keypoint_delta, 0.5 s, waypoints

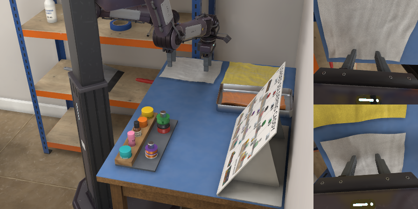R 189 943 1787, 0 100 0, -33 0 -94, 46. L 29 943 1844, 0 100 -1, -33 -1 -94, 46. Base. Camera 1755, -2 54 84, 100 4 0

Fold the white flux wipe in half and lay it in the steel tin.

R502501499 L502500498 B500500500
